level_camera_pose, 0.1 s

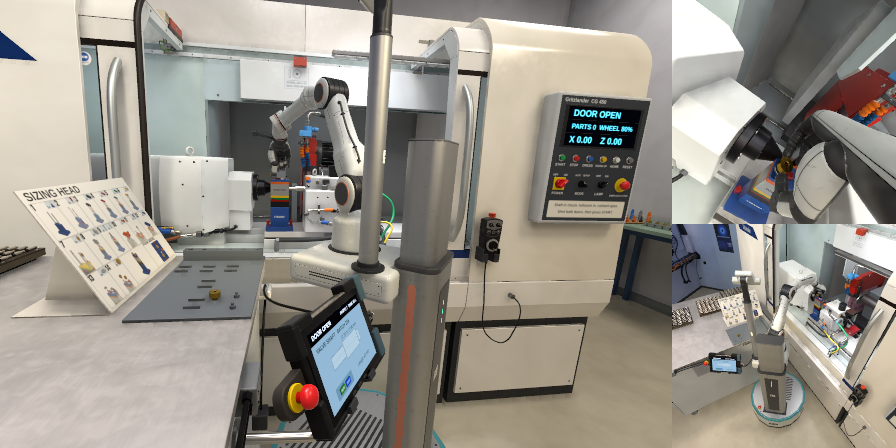R -307 108 1630, -5 100 2, -17 -3 98, 16, tips 23 39 155, 26 89 157, 9 63 99, -14 59 88, -30 58 79. Base. Camera 1273, 1 20 98, 100 -4 0
R423527657495600502483497598016t500500500i500500500m500500500r500500500l500500500 B500500500

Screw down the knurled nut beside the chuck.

R423527657495600502483497598014t489502500i511498500
